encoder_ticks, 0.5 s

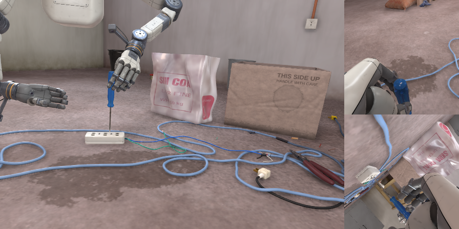R joints 26 20 -80 31 -4 66 -73, 391 -26 122, 74 67 3, -64 72 -28, 50, tips 15 14 124, 21 79 125, 4 79 125, -12 80 122, -27 82 109. L joints 33 61 -77 101 -7 -20 114, 432 160 200, 13 -51 -85, -99 -11 -9, 13, tips 14 -32 124, 21 -59 126, 5 -61 125, -13 -52 122, -28 -55 109. Torso joints 15. Camera 1246 157 329, -93 25 -26, 24 97 7
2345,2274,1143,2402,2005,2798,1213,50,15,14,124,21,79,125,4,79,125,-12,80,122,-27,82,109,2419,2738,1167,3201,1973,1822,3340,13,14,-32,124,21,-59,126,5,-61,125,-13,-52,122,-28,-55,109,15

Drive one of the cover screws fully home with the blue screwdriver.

2345,2275,1143,2405,2005,2797,1213,50,15,14,125,21,79,125,4,80,125,-12,80,122,-27,82,109,2177,2462,1417,3274,1793,1177,3512,1,18,-64,110,20,-40,118,5,-48,118,-13,-52,122,-28,-56,109,15
